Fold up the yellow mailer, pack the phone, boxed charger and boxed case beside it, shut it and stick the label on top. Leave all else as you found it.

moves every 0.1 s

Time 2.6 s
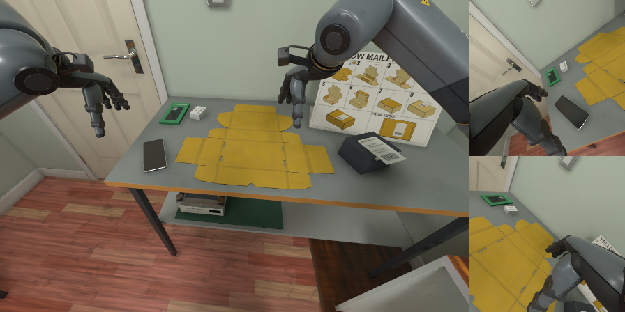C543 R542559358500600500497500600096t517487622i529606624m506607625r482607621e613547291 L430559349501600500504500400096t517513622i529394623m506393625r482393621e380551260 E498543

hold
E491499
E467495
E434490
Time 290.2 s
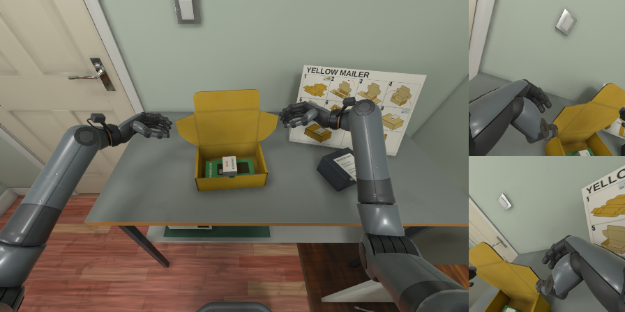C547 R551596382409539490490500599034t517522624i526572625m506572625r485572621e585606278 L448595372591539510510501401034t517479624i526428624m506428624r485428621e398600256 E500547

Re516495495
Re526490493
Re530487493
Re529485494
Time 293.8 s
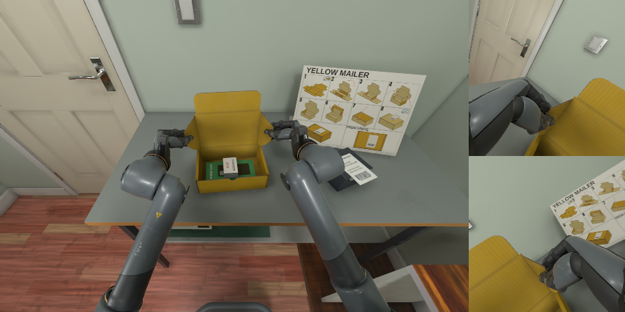C547 R535596369427539555560499580000t517537623i524553624m506551625r487548620e576622247 L467596362561539569574500433000t517462624i524446626m506448624r487450620e439623237 E500547

Li499514494m500503499
hold
R496501499t501513496i499494498m500496498r500499500 L504500500t502486495i499511496m500502499
R495501496500501500500t500504499i500498500m500498500r500499500 L505500497500499500500t500495499i500504499m500501500e500500498
R494501493500503501500t500499500i500501500m500501500r500501500 L507500494500497500500t500501500i500499500m500499500r500499500e500500496
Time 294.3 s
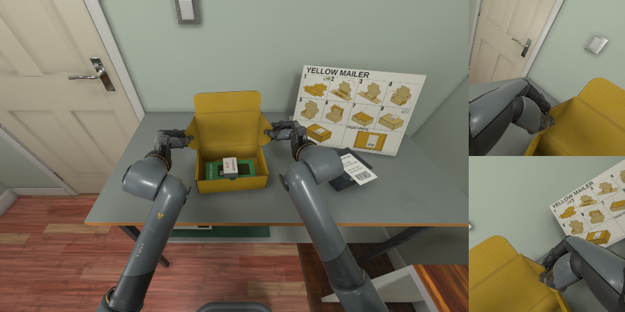C547 R534596368427539557561499579000t517537623i524554624m506552625r487548621e574622245 L467596361561539569575500434000t517462624i524445626m506447624r487450620e439623237 E500547

R490501491499504501500t500499500m500501500r500501500e491503493 L511500493500496500500t500501500i500499500m500499500r500498500e500500498
R485501491499505500500t500498499i500501499m500502499r500502500e496501496 L515500494500496500500t500501500i500498500m500498500r500497500e501500501
R483501493t500498499i500501499m500501499r500503500e502500500 L517500496501497501500t500502499i500499499m500498499r500497500e504501502
R482501494t500496499i500504499m500506499r499507500e506499502 L519500498t500505499i500495499m500495499r499492500e507501503
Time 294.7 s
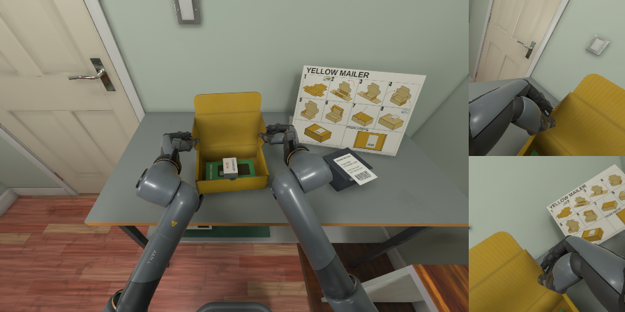C547 R530596365432539561567500574009t518532624i525559624m506557625r487550621e572623243 L472596359555539573580501440007t517466624i525440627m506444625r487448620e440624236 E500547

R481501496500498501500t499490500i501510500m500512499r499514500e504499504 L520500500500502500500t499510499i501489499m500488499r499492500
R480501498500496500500t499484499i501515499m500518498r498518500 L519500502500504499500t499515499i501487497m500485500r499488501
R480501500500495500500t499478499i502519499m500518500r498520500 L518500504500505500500t499520499i502483496m500483501r499485501
R482501502500496500500t500487500i502518498m500514500 L517499505500504500500t500515500i502484496m500485501r498482501
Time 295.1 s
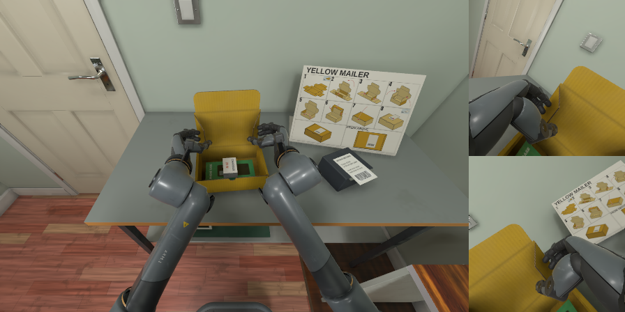C547 R523596364429539559564500577043t517517623i526579624m506573624r485569621e573623245 L479596359558539572578501437039t517481623i526422624m506429624r486435621e443624238 E500547

R487501501t500495501i501513499r499512500 L512500503t500507500i501489497m500490500r499486500
R495501498499498500500 L505500499500502500500r499490500
R509501494500494500500t500502500i500499500e514498495 L492501492500506500500i500501500
R522501493500489499500i500495501r500502500e534493491 L479501488500511500500t500499500i500504501
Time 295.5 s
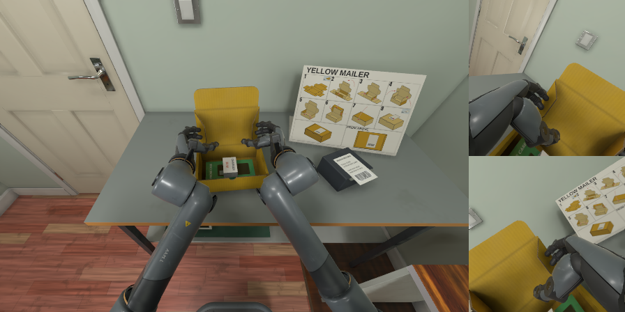C547 R522597362427539556560500580059t517512624i528592623m506581624r484580621e574622245 L481596359561539569574500433057t517488623i528410621m506419624r484420621e441624238 E500547

R530501495500485499500i499492502e552485496 L470502489500515500500i499506502
R533501500500483500500i499492501 L467502494500517500500i499507502
R532501505500483500500i499493501 L467502499500517501500i499506502
R528499508500484500500 L469501503499516500500
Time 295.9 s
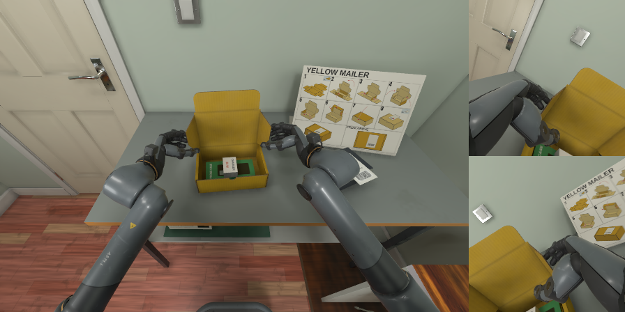C547 R535597361416539536539500592053t517512623i527583624m506581624r484581621e599613244 L468597355576539552556501417053t517488623i527417624m506419624r484419621e417617233 E500547

R524499511500484500500 L473500506499515500500e442462505
R519500514499485500500 L477500509500515500500
R519501516499486500500 L478501511500515500500
R519502516499487500500e522461522 L479501511499514500500
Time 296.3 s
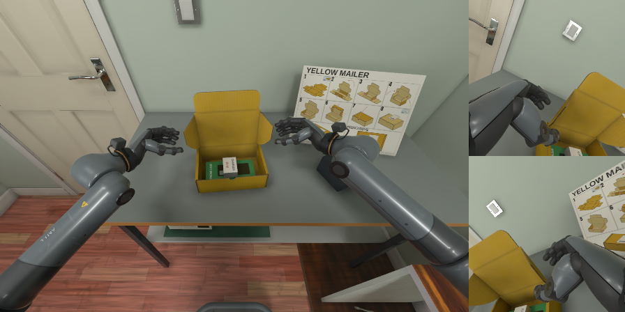C547 R544597366409539516517500599052t517512623i527581625m506581624r484581621e619592253 L458597358586539532535501406052t517488623i527419624m506419624r484419621e393597237 E500547

R517500513500488500500e506483518 L482500509499512500500
R513499510500490500500e496498515 L484501507499510500500e474445517
R509499507500491500500e494502514 L486499506500508500500e484456514
R505500504 L492498503e492475507
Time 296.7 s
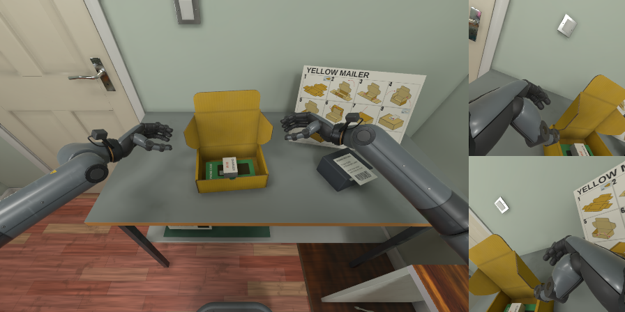C547 R550597371408539501501500600052t517512623i527581625m506581624r484581621e619588260 L451596361590539518519501402052t517488623i527419624m506419624r484419621e380574245 E500547

hold
R500500499
hold
hold
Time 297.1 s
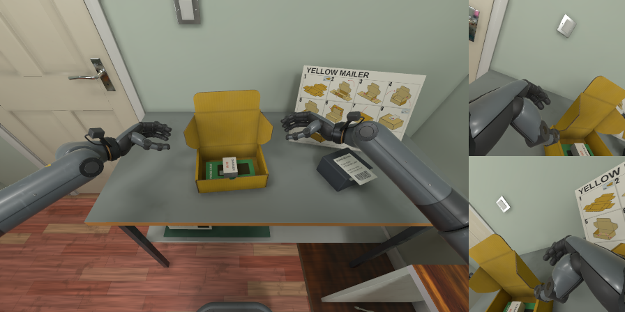C547 R550597371408539500500500600052t517512623i527581625m506581624r484581621e619588260 L451596361590539517519501402052t517488623i527419624m506419624r484419621e380572245 E500547

R499500502500499500500 L502501501
R493499507500496500500 L508500506499503500500
R485498513500493500500 L514499512500505500500
R481499515500494500500 L516498516500504500500
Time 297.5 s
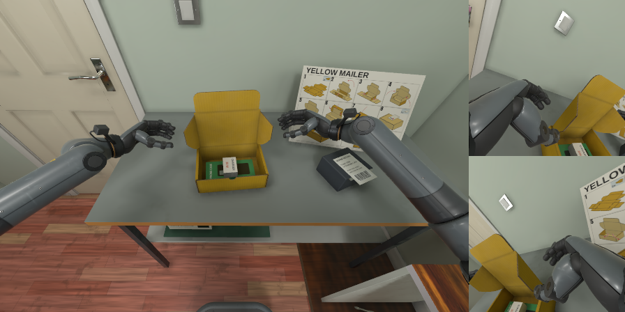C546 R547596374408539495494500600052t517512623i527581625m506581624r484581621e616589266 L454596364591539514515501401052t517488623i527419624m506419624r484419621e381574250 E500547

R481500515500496499500 L515500517500503500500
R483499513500498499500 L513499515500502500500
R484498510500499500500 L513498513500502500500
R485499502 L514499506
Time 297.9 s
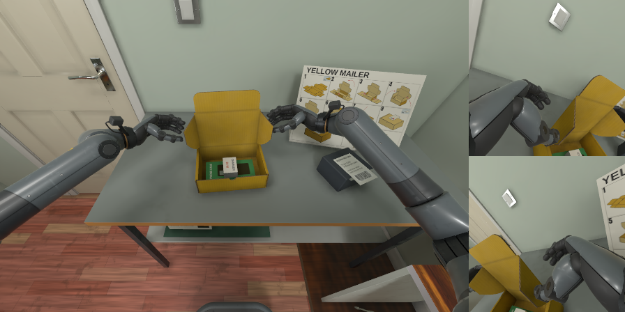C547 R540596379409539490490500599052t517512623i527581625m506581624r484581621e611589274 L460595370591539510511500401052t517488623i527419624m506419624r484419621e385579258 E500547

R486500495 L515500498
R488500491500500500500 L514500495
R489499492 L512499496
R489499495 L512499498
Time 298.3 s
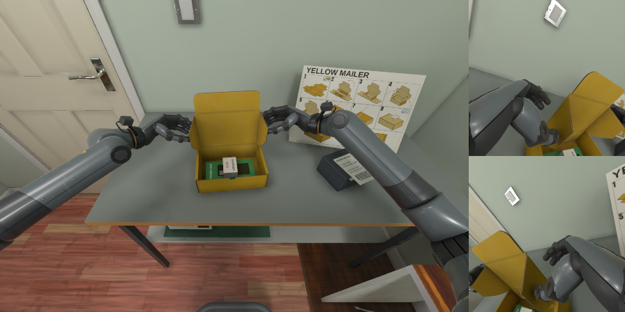C547 R534596377409539490490500599052t516513623i527581625m506581624r484581621e611590273 L466595370591539510511500401052t516487623i527419624m506419624r484419621e386580259 E500547

R488500496 L512500499
R488500497t501500501 L512500500
R487499499 L513499501t501500500
R487500500 L512499503
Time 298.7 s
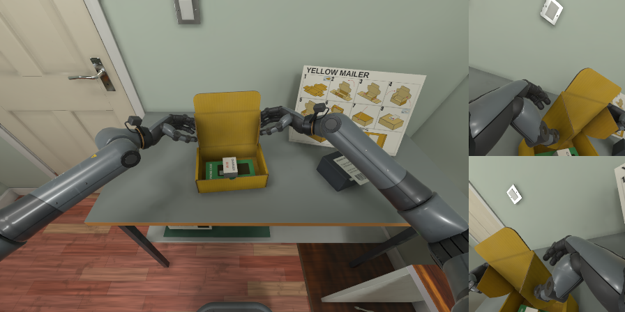C547 R529596376409539490490500599052t516513624i527581625m506581624r484581621e610590274 L472595369591539510511500401052t516488623i527419624m506419624r484419621e388584261 E500547

R488500501 L511500505t501500501
R490500502 L509501505
R491500503 L507500504
R494500503t501499500 L505500503t501499500
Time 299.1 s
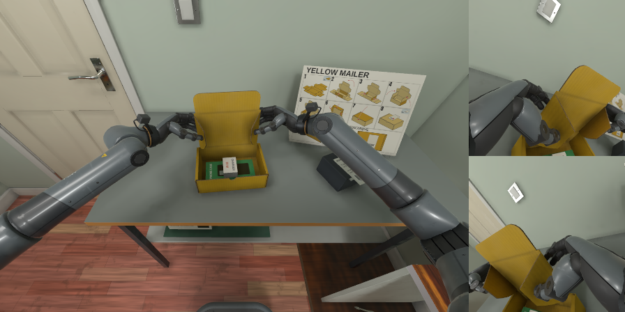C547 R524596377409539490490500599052t517513624i527581625m506581624r484581621e608590276 L475595371591539510511500401053t517488624i527419624m506419624r484419621e391587264 E500547

R496500502 L503500502
hold
hold
Rt501501499
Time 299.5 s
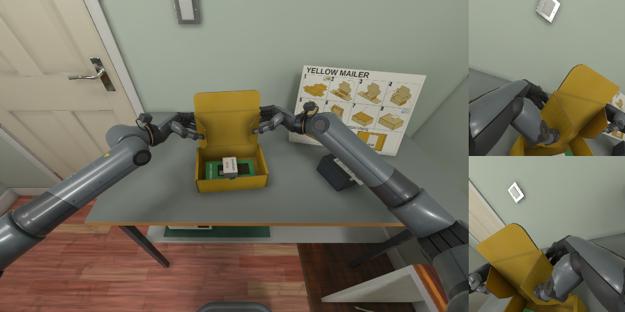C547 R523596377409539490490500599053t517512624i527581625m506581624r484581621e608590277 L476595372591539510511500401052t517487624i527419624m506419624r484419621e392587264 E500547

hold
Rt500500499i500497500m500498501r500497500 Li500503500m500503500r500503500
R499499500t500499500i500495500m500496500r500495500 L501500500t500501500i500505500m500505500r500505500
Rm500495501 L502499500
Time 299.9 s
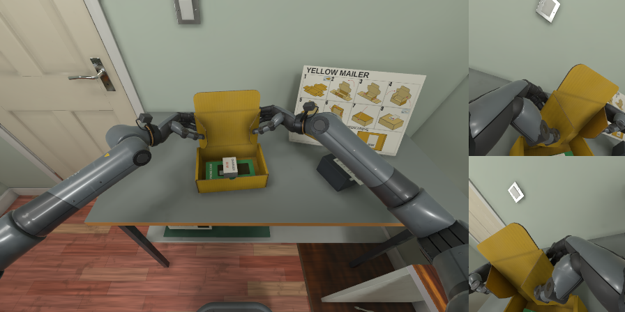C547 R523596377409539490490500599051t516511623i526578625m506579625r485578621e608590277 L476595372591539510511500401049t517487624i526422624m506422624r485422621e392587264 E500547

R498499499i500495500m500495500r500495500 L502499500i500505500m500505500r500505500
R497499499i499495500m500495500r500495500 L503499501i500504500m500505500r500505500
R497500499i499495500m500494500r500495500 L504500501i500504500m500505500r500505500
R496500500i499494500m500495500r500495500 L504500500i500504500m500505500r500505500
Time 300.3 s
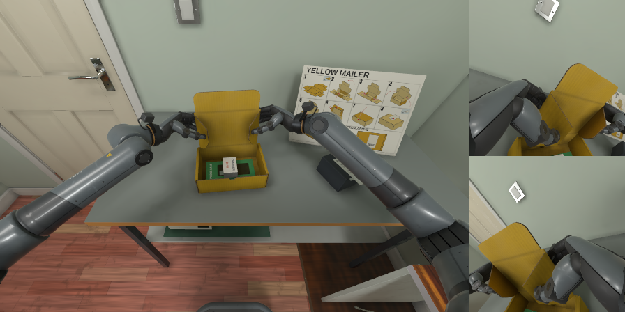C547 R522596377409539490490500599045t516510623i526572625m506572625r485572621e607590277 L478595372591539510511500401044t516488624i526427624m506428624r485428621e392588265 E500547

R495500500i499494500m500495500r500496500 L504500500i500504500m500505500r500505500
R495500499i499494500m500494500r500496500 L504500500i500504500m500505500r500505500
R495500499i499494500m500494500r500496500 L505500501i500504500m500505500r500505500
R495500499i499494500m500494500r500496500 L505500501i500504500m500505500r500505500
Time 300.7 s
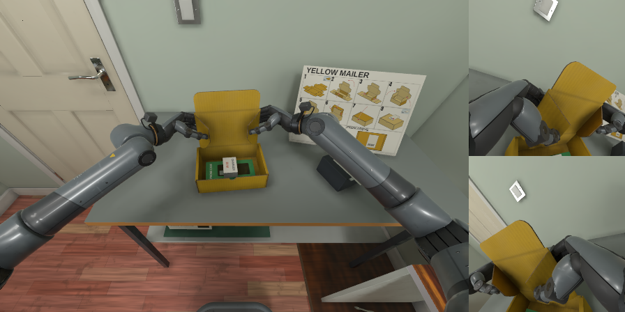C547 R520596377409539490490500599038t516510623i525565625m506565625r486567621e607591277 L479595372591539510511500401039t516488624i525432624m506434624r486434621e393589266 E500547

R495500500i499494500m500494500r500496500 L505500501i500504500m500505500r500505500
R495500500m500494500r500496500 L505500500i500504500m500499500r500505500
R496499500i500500499m500494499r500496500e501497502 L505500500i500504500r500505500
R496499499m500494499r500496500 L505500500i500504500r500500499
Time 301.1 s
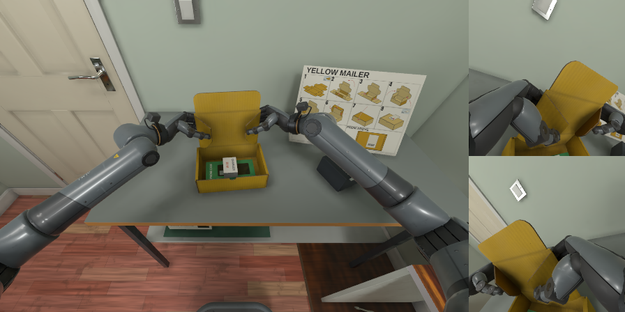C547 R519596377409539490490500599033t516510623i525561625m506559625r486562621e607590278 L481595373591539510511500401037t516489624i525437624m506434625r486439621e395590266 E500547

R497500499t501509500i500496499m500499499r501493500 Li500504500r500499500
R497500499t501518499i499491498m500498499r501492500 L503500500i500504500
Rt502526496i499486496m500496498 Lt500495500i500500501
Rt502524495i499488495m500493497r500496499 L501500500t501486499i500503499m500503499r500502499
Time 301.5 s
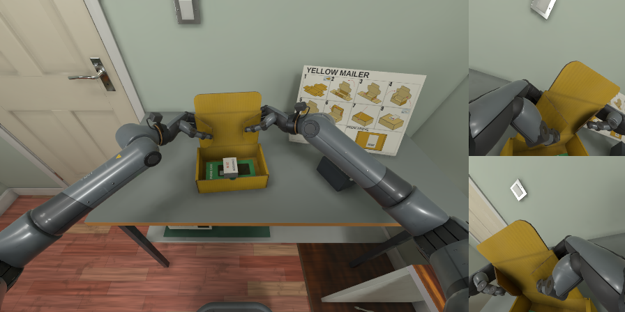C547 R518596377409539491490500599011t517527622i524554623m506555623r487555621e607590278 L482595373591539510511500401035t516488624i525439625m506434625r486437621e396591267 E500547

Rt502519496i499486496m500492498r500494498 L501499500t501480498i500506498m500504499r500503499
Rt500508499i499488497m500494499r500498499 Lt501488498i500503498m500502499r500502499
Rt500505499 Lt501491499i499507498m500504500
R499500499t500509498i499488497m500494499 Lt501494499i499507498m500504500
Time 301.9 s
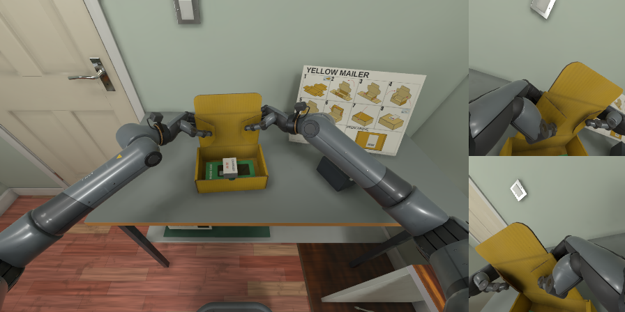C547 R518596377408539491490500599005t517528622i524549623m506551623r487552620e606590278 L482595373591539510511500401019t517476623i524443623m506438624r486439620e396591267 E500547

Rt500512497m500494499 Lt501493499i499507498
Rm500494499 Lt501491498i499507498m500504499
Rt501516496i499489495 Lt500491498i499507498m500504499
Rt501519495i499489495m500494498 Lt500493499i500506499
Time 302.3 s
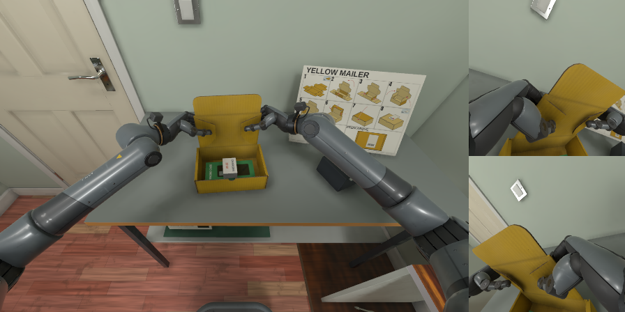C547 R517596377408539491490500599005t516527623i523547624m506548624r487552620e606590278 L482595373591539510511500401008t517470622i524448623m506443623r486439620e396591267 E500547

Rt502522494i499488495m500494497 Lt500497500m500502500
Rt502523493i499488494m500494497r500499500 Lt500497500m500502500
L500500499i500506499
Lt500496499
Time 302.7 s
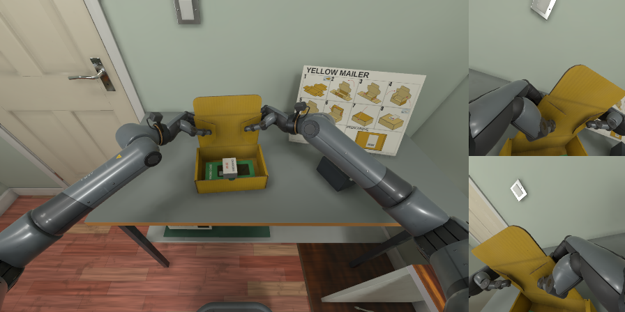C547 R518596377408539491490500599004t516526623i523546623m506548624r487551620e607590278 L482595373591539510511500401007t517470623i524449624m506445623r486439620e396591267 E500547

Lt500495499i499506498m500502500
Lt500492498i499508497m500502500
Ri499490496r500499500 Lt500490498i499509497m500503500
Lt501487496i499510496m500503499r500501500
R500501501t501512497i500495498m500497498 L500500499t501494499i500505498m500501500
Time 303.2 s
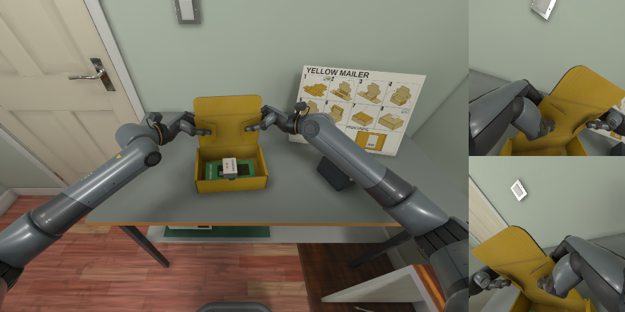C547 R518596376409539490490500599004t516526623i523546623m506548624r487550620e607590278 L482595373591539510511500401004t516469623i524449624m506447623r486440620e396591267 E500547

R502501501t500499500i500499500m500499500r500501500 L499500498t500501500i500500499m500499500r500499500
R504501500i500501500m500501500r500502500 L499500497t500502500i500499500m500498500
R507501499t500498500m500502500r500503500 L498500497t500502500i500499500m500498500r500497500e496496498
R511500499t500499500i500502501m500503500r500503500 L497500497t500502500i500499500m500498500r500497500
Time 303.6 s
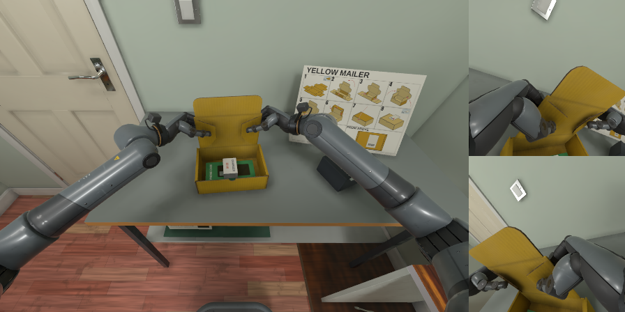C547 R520596376409539491490500599009t516523624i523546623m506549624r487553620e607590277 L482595371591539510511500401011t516473623i524446625m506444624r486438620e395591266 E500547

R513499499t500498500i500503501m500503500r500504500 L498500497t500502499i500498499m500497499r500497500
R516499500t500495500i501515501m500511500r499511501 L498500497t500508500i501487500m500488500r499491500
R518500500t501491499i503527498m500516500r499511501 L497500497t501510500i502483499m500486500r499492501
R520500501t501485499i503534495m500519500r499514501 Lt501510500i502481498m500485500
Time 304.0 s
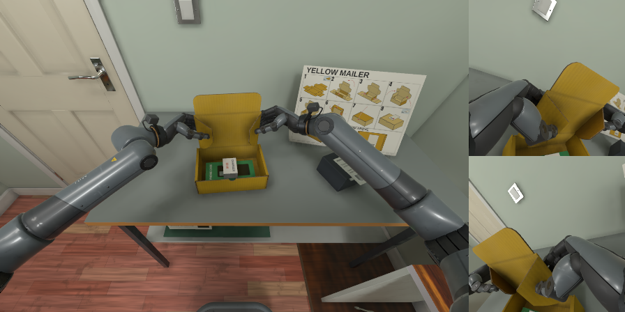C547 R527596376409539491490500599031t516516623i525565624m506562624r486563621e610590275 L480595370591539510511500401033t516482623i525432624m506432624r485430621e394590264 E500547

R523500502t501483499i503527498m500519500r499515501 L499500499t501507500i501489499m500494501
R523502501503498498500t500491500i501512501m500515500 L498500499i500498501m500499501
R521504498509494494500t500499500i500502503m500511500r499511500 L496500499t501502501i500503502
R516507498512491491500t500504501i500498502r499508500 L494499499i500504501
